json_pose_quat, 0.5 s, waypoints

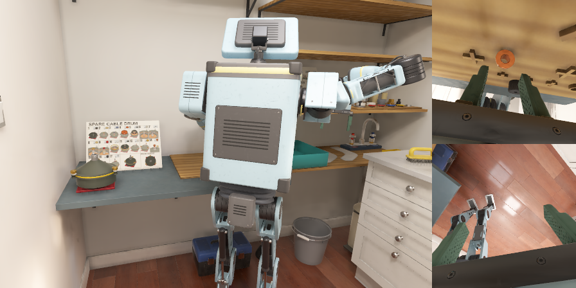R 326 -348 1117, 0 0 -100, 0 -100 0, 110. L 459 293 869, -52 -30 -80, 50 -86 0, 45. Base. Camera -1109 -191 1359, 92 30 -25, 31 -95 3
{"right": {"position": [0.326, -0.348, 1.117], "rotation": [0.000, 1.000, 0.000, 0.000], "gripper": 0.110}, "left": {"position": [0.459, 0.293, 0.869], "rotation": [0.083, 0.916, 0.247, -0.306], "gripper": 0.045}, "base": [0.000, 0.000, 0.000]}

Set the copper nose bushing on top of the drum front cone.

{"left": {"position": [0.451, 0.289, 0.833], "rotation": [0.082, 0.917, 0.245, -0.303]}}
